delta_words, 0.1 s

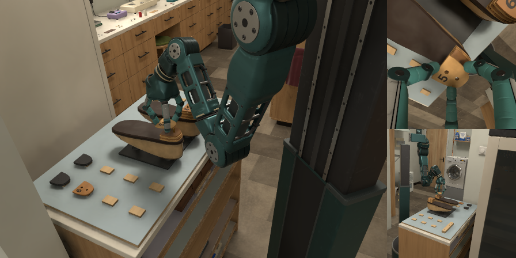R -108 497 767, -1 100 0, 94 1 -33, 45, tips 0 -31 151, 27 16 152, -27 15 152. Base. Camera 664, -3 57 82, 100 5 0

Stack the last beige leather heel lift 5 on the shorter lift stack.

R right 11 away 2 tipright 1 close 14t500511496i485491494m514492494 B500500500
